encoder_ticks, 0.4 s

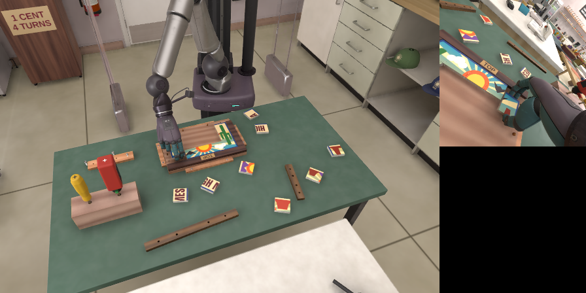R joints 58 18 30 113 37 31 -77, 478 -145 883, 0 1 -100, 95 30 0, 43, tips 15 18 124, 24 76 125, 6 76 125, -10 43 56, -22 42 51. Torso joints 557. Base. Camera 1212 -4 1675, -69 1 -73, 2 100 0
2706,2250,2390,3333,2472,2404,1169,43,15,18,124,24,76,125,6,76,125,-10,43,56,-22,42,51,557,0,0,2048

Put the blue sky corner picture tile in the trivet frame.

2707,2251,2393,3339,2477,2395,1164,29,16,28,123,23,70,124,6,71,124,-10,43,56,-21,41,51,557,0,0,2048
